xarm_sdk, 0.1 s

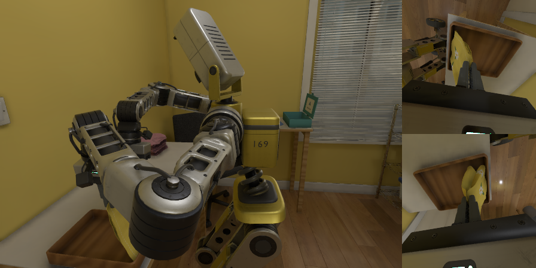R 317 198 983, 5 15 -99, -100 3 -5, 4. L 322 298 984, 4 -16 -99, 100 -3 5, 4. Base. Camera 16 755 1302, 14 -95 -29, -99 -14 -4
right.set_servo_cartesian([317.4, 197.7, 982.9, -177.2, 8.9, -91.5])
right.set_gripper_position(29)
left.set_servo_cartesian([322.4, 298.4, 984.2, 177.1, 9.0, 87.7])
left.set_gripper_position(31)
base.move(0.0, 0.0, 0.0)

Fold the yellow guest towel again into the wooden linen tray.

right.set_servo_cartesian([334.4, 196.5, 976.6, -176.8, 9.1, -91.5])
right.set_gripper_position(9)
left.set_servo_cartesian([339.3, 298.1, 977.5, 176.6, 9.3, 87.6])
left.set_gripper_position(40)
